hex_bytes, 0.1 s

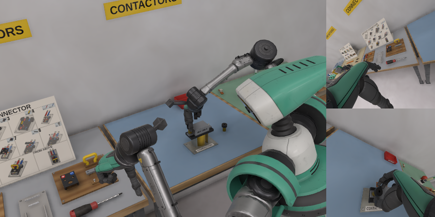R 45 773 1140, -2 100 0, -8 0 100, 32, tips 15 23 124, 24 70 126, 6 70 126, -10 41 66, -21 39 60. L -165 596 627, 0 100 0, 81 0 -59, 96, tips 15 12 123, 23 -106 124, 6 -106 125, -10 -40 66, -21 -39 60. Base. Camera 896, -5 51 86, 100 9 0

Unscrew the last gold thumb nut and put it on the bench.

8008008008027FDA86AA9800800800800800800800800800800800800800800800800800800800800800000800800800800800800800800800800800800800800800800800800
